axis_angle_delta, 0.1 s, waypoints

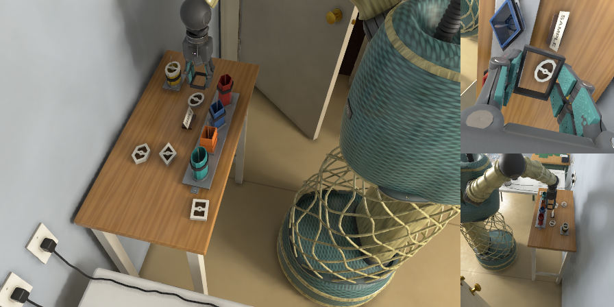R 639 -178 1011, 0 -1 -100, 97 -23 1, 49. Base. Camera 539 725 1811, 0 -60 -80, -100 -1 1

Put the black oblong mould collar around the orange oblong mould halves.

position: -1.9 9.5 -0.1; rotation: 0.27 -0.13 -0.95 1.3; gripper: 4.2
base: 0.0 0.0 0.0
